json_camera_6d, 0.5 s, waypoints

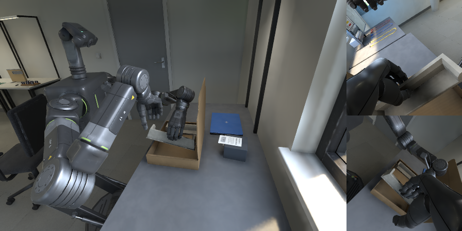R -97 22 655, 7 89 45, 16 -46 88, 63, tips 15 8 125, 21 86 125, 4 86 126, -13 85 121, -28 88 109. L -9 104 842, -14 88 46, 29 -41 86, 12, tips 15 -33 124, 21 -60 125, 4 -60 126, -12 -59 122, -28 -57 109. Base. Camera 611, -7 -89 -45
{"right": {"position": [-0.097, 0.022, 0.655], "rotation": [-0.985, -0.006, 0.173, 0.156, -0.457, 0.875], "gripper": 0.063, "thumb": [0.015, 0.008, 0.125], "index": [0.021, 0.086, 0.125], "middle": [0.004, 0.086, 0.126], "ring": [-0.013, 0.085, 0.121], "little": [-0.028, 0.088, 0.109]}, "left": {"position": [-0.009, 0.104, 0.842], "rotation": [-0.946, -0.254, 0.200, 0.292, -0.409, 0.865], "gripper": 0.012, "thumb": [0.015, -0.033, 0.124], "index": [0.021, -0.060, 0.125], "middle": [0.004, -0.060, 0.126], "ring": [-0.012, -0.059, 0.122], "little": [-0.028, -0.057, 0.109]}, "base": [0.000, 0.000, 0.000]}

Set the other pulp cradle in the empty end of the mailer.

{"right": {"position": [-0.097, 0.022, 0.655], "rotation": [-0.985, -0.006, 0.172, 0.156, -0.458, 0.875], "gripper": 0.063, "thumb": [0.015, 0.008, 0.125], "index": [0.021, 0.086, 0.125], "middle": [0.004, 0.086, 0.126], "ring": [-0.013, 0.086, 0.121], "little": [-0.027, 0.088, 0.109]}, "left": {"position": [0.014, 0.153, 0.862], "rotation": [-0.946, -0.256, 0.199, 0.293, -0.410, 0.864], "gripper": 0.000, "thumb": [0.015, -0.044, 0.121], "index": [0.021, -0.055, 0.124], "middle": [0.005, -0.055, 0.124], "ring": [-0.013, -0.058, 0.121], "little": [-0.028, -0.057, 0.109]}, "base": [0.000, 0.000, 0.000]}
